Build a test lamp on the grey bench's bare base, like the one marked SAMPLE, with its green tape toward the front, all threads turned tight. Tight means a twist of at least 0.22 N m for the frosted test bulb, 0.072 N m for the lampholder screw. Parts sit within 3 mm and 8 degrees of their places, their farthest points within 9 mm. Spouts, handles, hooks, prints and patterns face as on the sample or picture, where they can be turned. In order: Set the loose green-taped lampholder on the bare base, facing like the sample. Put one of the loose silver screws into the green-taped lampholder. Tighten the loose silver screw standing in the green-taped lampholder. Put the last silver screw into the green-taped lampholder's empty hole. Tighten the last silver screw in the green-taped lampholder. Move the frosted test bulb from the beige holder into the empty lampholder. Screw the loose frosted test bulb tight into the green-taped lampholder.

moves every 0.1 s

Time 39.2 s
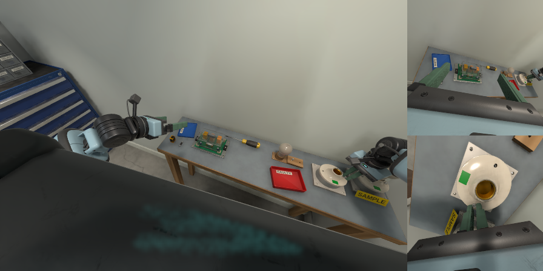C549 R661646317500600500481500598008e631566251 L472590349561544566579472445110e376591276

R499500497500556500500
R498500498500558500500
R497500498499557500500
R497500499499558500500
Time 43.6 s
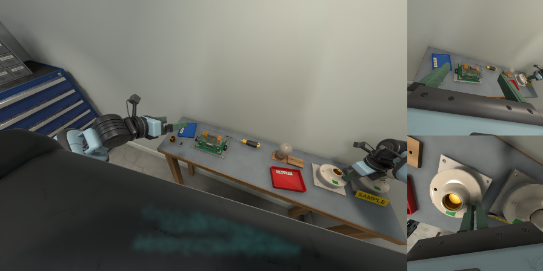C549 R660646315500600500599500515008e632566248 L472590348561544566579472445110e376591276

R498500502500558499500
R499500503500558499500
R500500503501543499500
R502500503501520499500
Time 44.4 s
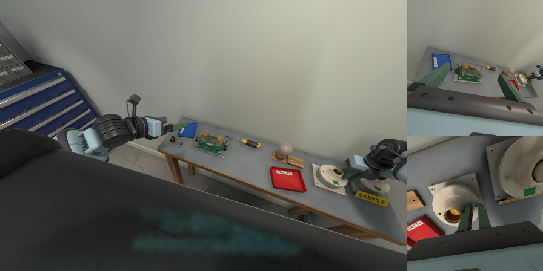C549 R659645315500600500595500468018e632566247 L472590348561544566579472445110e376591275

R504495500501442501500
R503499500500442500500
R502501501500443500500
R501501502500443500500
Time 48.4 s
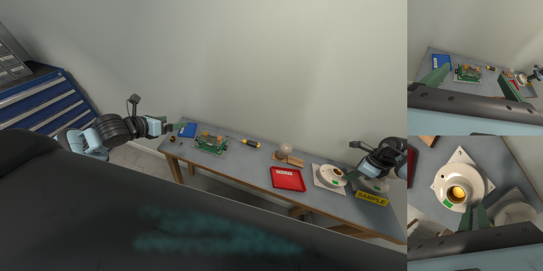C549 R661644316500600500574500567013e632565249 L472590349561544566579472445110e376591276

R501505502500443501500
R501504503500444501500
R500502503500444500500
R500502503501443500500
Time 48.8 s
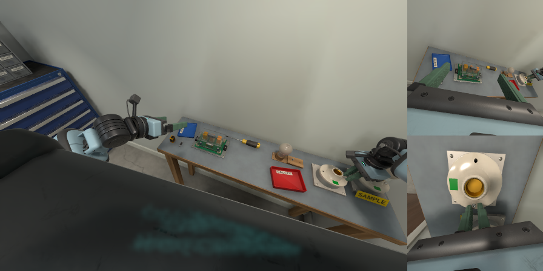C549 R661646317500600500501500600013e631566250 L472590348561544566579472445110e376591275

R499501503500441501500
R499500502500456500500
R500500501500479500500
hold
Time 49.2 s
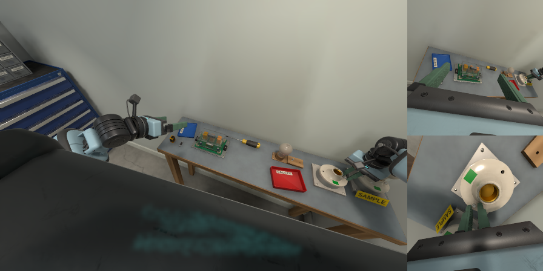C549 R661646318500600500451500587013e630567251 L472590348561544566579472445110e376591275

R500500500
R500500500500501500487
R500500500500503500500
R500500500500507500500
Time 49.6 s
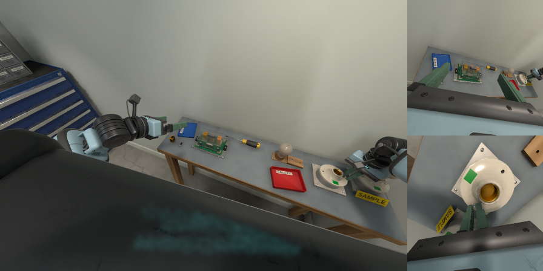C549 R661646318500600500454500589008e630567251 L472590348561544566579472445110e376591275

R500500500500522500500
R500500498500542500500
R500500498500554499500
R498500498500557499500
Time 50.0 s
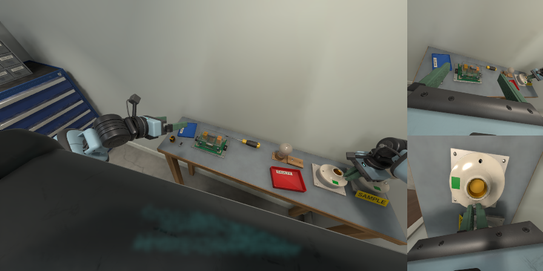C549 R661646317500600500514500599008e631567250 L472590348561544566579472445110e376591275

R498500498500557499500
R497500499500558500500e502496497
R497500499500558500500
R497500500500557500500
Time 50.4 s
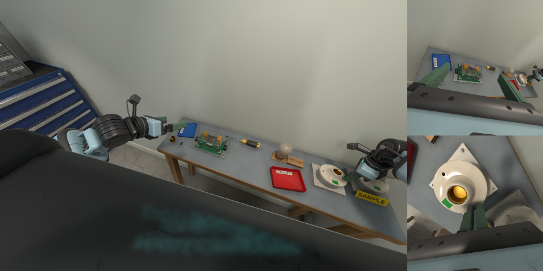C549 R660646316500600500584500554008e632566249 L472590348561544566579472445110e376591276

R497500500500557500500
R497500501500558499500
R498500502500558499500
R499500503500557499500
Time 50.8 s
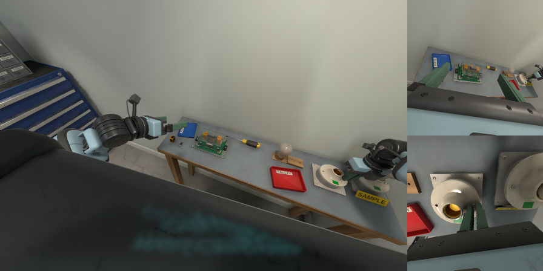C549 R659646315500600500596500473008e632566248 L472590348561544566579472445110e376591276

R500500503500543499500
R501500502501521499500
hold
hold
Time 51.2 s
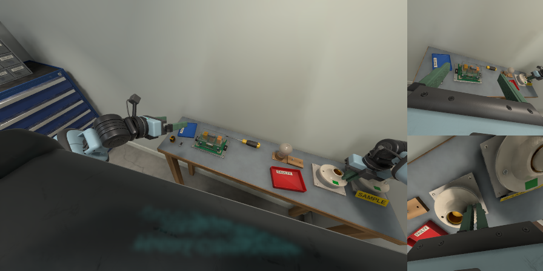C549 R658646316500600500584500446008e633566248 L472590348561544566579472445110e376591276

R502499502500496500510
R504496501500475500505
R505494500501453500500
R503495500501443500500
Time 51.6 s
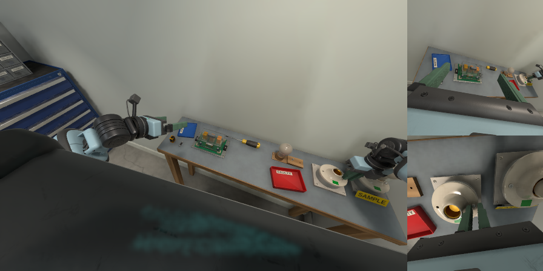C549 R660644316500600500599500489013e632565248 L472590348561544566579472445110e376591275

R503498499501442500500
R502500500500443501500
R502502501500444501500
R501502503500443500500
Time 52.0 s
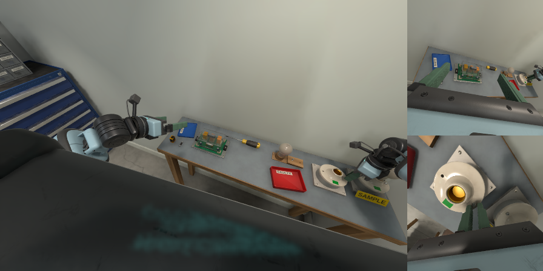C549 R661645316500600500575500567013e632566248 L472590348561544566579472445110e376591275

R500503503500443500500
R500503503500444500500
R501503503500444501500
R501502503500443501500
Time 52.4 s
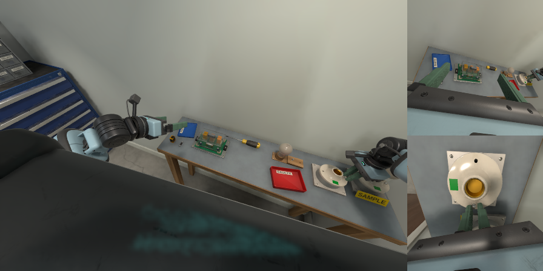C549 R661646317500600500501500600013e631566250 L472590348561544566579472445110e376591275

R499501503500441500500
R499500502500456500500
R500500501500479500500
hold
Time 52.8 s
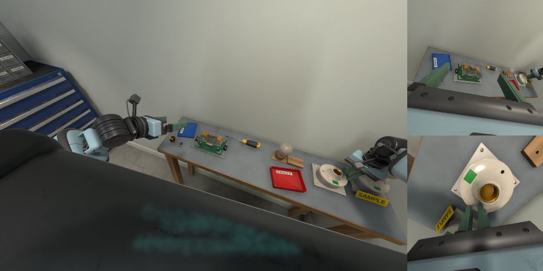C549 R661646318500600500452500588013e630567251 L472590348561544566579472445110e376591275

hold
R500500500500501500487
R500500499500504500500
R500500499500511500500
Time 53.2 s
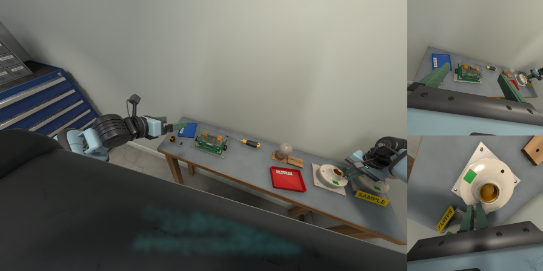C549 R661646318500600500456500590008e630567251 L472590348561544566579472445110e376591275

R500500499500530500500
R500500498500548500500
R499500498500556500500e503496497
R498500498500557499500
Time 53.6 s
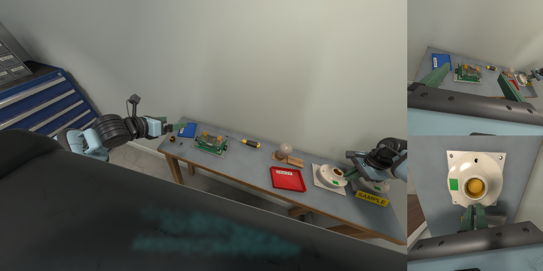C549 R661646316500600500523500597008e631566250 L472590348561544566579472445110e376591275

R497500498500557499500
R497500499500557500500
R497500500500558500500
R497500500500558500500
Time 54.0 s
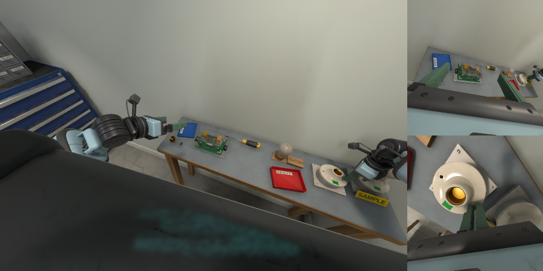C549 R660646315500600499588500547008e632566249 L472590348561544566579472445110e376591275

R497500501501558499500
R497500502501558499500
R498500503500558499500
R499500503500554499500
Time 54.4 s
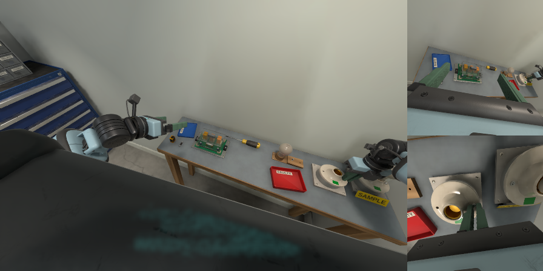C549 R659646315500600499594500465008e633566248 L472590348561544566579472445110e376591276

R500500503501535499500
hold
hold
hold
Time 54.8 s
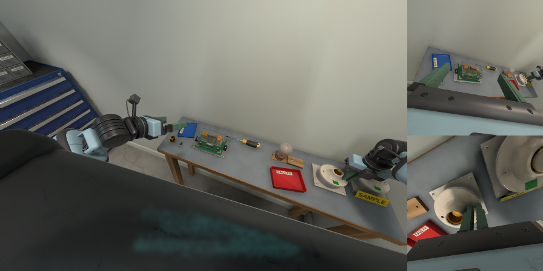C549 R658646315500600500585500447008e633566247 L472590348561544566579472445110e376591275

R504496501501476500510
R505493500501452500505
R504493500500442501500
R503495499500442500500
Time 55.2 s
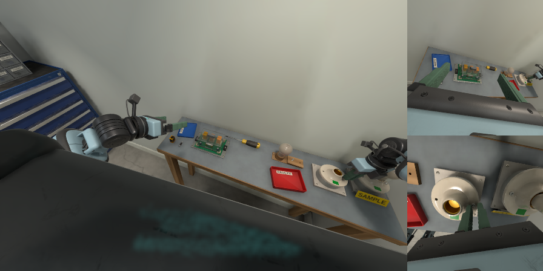C549 R660644315500600500599500510013e633565247 L472590348561544566579472445110e376591275

R502501500500443500500
R502503502500443501500
R501503503500443501500
R500502503500444500500
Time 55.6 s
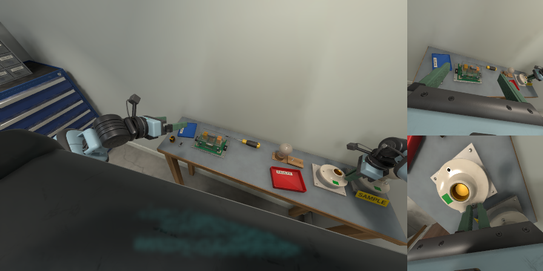C549 R660645316500600500559500581013e632566248 L472590348561544566579472445110e375591275

R500502502500444500500
R501503502500443501500
R501503503500442501500
R499502503500442501500
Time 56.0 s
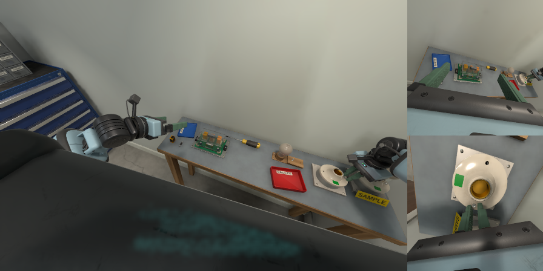C549 R661646317500600500479500598013e631567250 L472590348561544566579472445110e376591275

R499500502501456500500
R500500501501479500500
R501500500500495500500
hold
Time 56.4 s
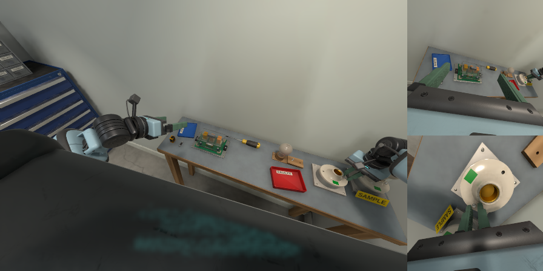C549 R661646318500600500451500587013e630567251 L472590348561544566579472445110e376591275

R500500500500501500487
R500500500500503500500
R500500500500507500500
R500500499500522500500e500496501
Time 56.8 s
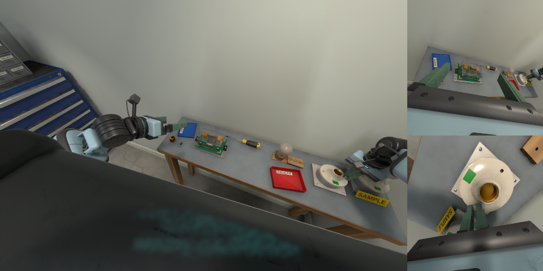C549 R661646317500600500459500591008e630567251 L472590348561544566579472445110e376591275

R500500498500542500500
R499500498500554500500
R498500498500558500500
R498500498500558499500
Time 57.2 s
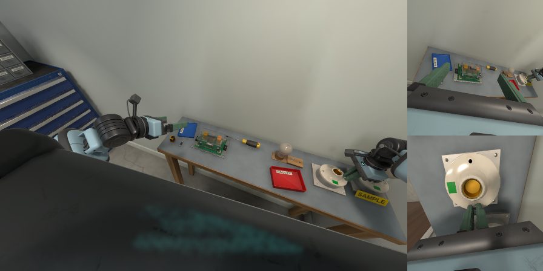C549 R661646317500600500535500594008e631566250 L472590349561544566579472445110e376591276

R498500499500558499500
R498500499500558500500
R498500499500559500500
R499500499500559500500
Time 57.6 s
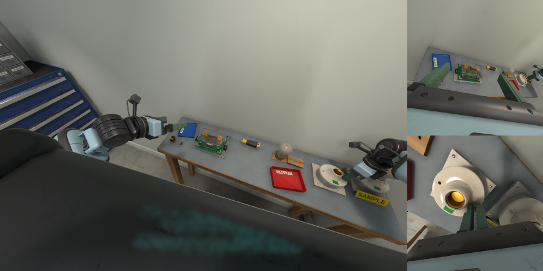C549 R660646316500600500593500536008e632566249 L472590349561544566579472445110e376591275

R499500499500559499500
R499500500500558499500
R499500501500558500500
R499500501500544500500
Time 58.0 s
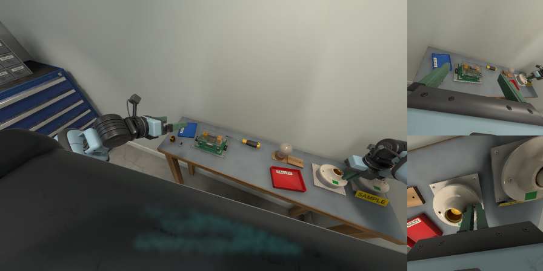C549 R659646316499600500590501456008e632566248 L472590349561544566579472445110e376591276

R500500500500521499500
hold
R501500500
hold
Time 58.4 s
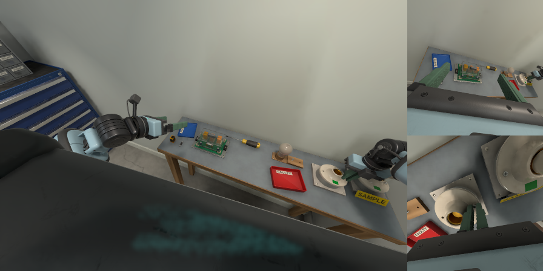C549 R659646316500600501585500447008e632566248 L472590349561544566579472445110e376591276

R501500500499501500510
R501500500500501500505
hold
R498498501
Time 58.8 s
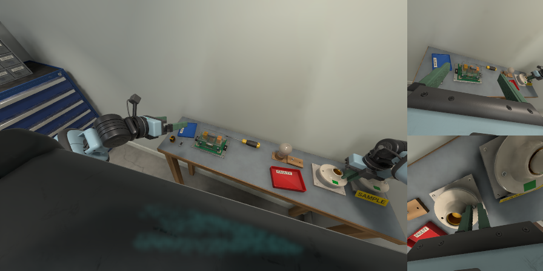C549 R659646316500600500585500447013e632566248 L472590349561544566579472445110e376591276

R499494500
R497487502500496501500
R493478505500491501500
R482471511501482501500
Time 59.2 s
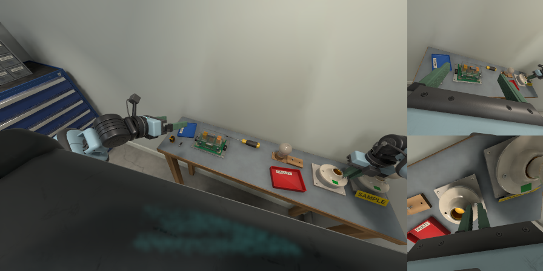C549 R658640317501600500589499454012e633564247 L472589349561544566579472445110e375591276

R470480516500471501500
R455489528500461502500
R453500530500455501500
R450510533500452501500
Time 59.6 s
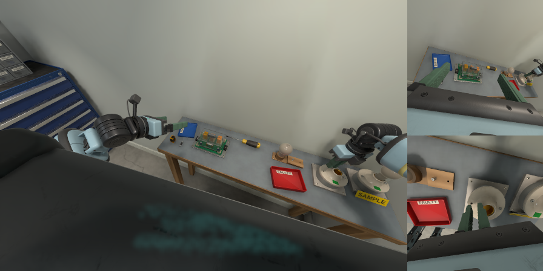C549 R640638328500600500599500512013e631563252 L472590349561544566579472445110e376591275

R451515534500452501500
R455516533500455500500
R461516530500460500500
R470513524500469500500
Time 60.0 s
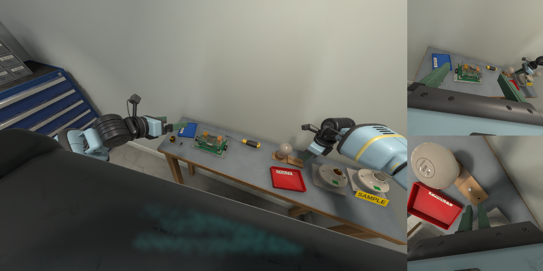C549 R622644341500600500573500568013e619567266 L472590349561544566579472445110e376591275

R480509516500479500500
R490504508501489500500
hold
hold
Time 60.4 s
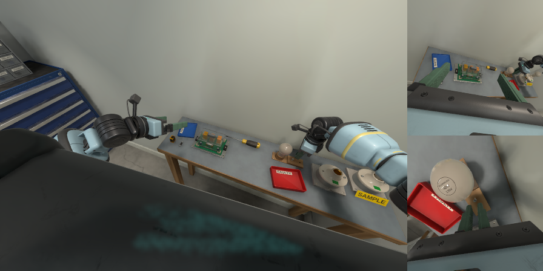C549 R618646345500600500563500578013e614569271 L472590349561544566579472445110e376591276

hold
R499501500500500500507
R498506502
R496511503
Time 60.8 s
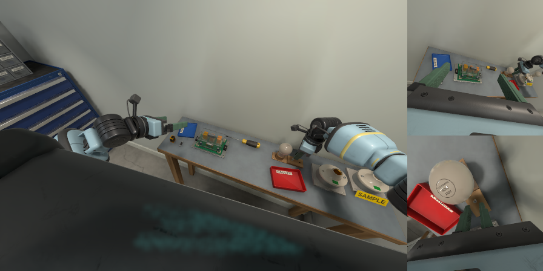C549 R617648345500600500563500578020e614569271 L472590349561544566579472445110e376591276

R496516504
R496518504
R497514503
R499509501
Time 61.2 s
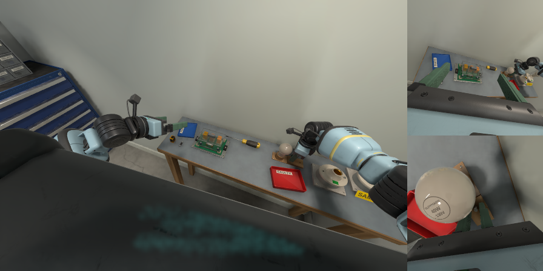C549 R616654346500600500563500578020e609573274 L472590349561544566579472445110e376591275

R501504500500500500500
hold
hold
R500500500500500500480
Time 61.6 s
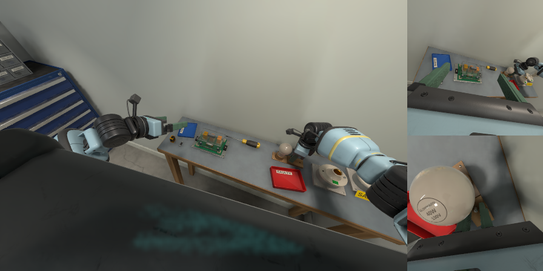C549 R616655346500600500563500578019e608573274 L472590349561544566579472445110e376591276

R500500500
hold
hold
R500499500
R500497500
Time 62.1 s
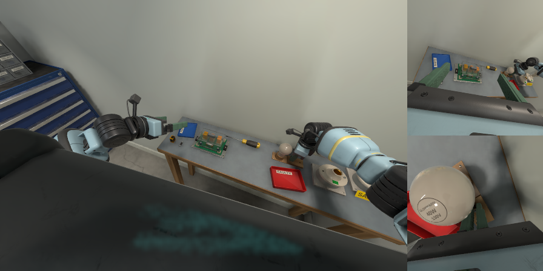C549 R616655346500600500563500578008e608573274 L472590349561544566579472445110e376591275

R500493500
R500487500
R502483499500498500500
R506480494500491500500
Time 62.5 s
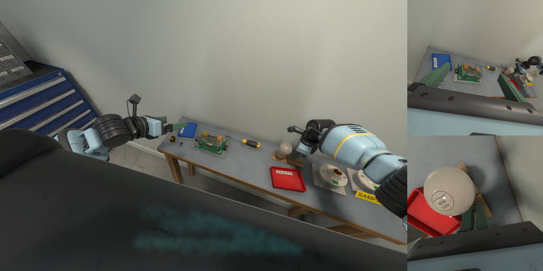C549 R616650346500600500562500578008e611571273 L472590349561544566579472445110e376591275

R511480489500483501500
R519481482500472501500e525485481
R525485476499463501500e527486477
R530486472500457500500e528488472
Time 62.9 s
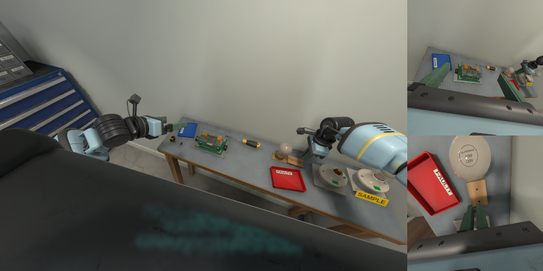C549 R624642339500600500528500596008e621565265 L472590349561544566579472445110e376591276

R530489470500454500500
R528487473500457501500
R523491476499463501500
R517494484500473500500
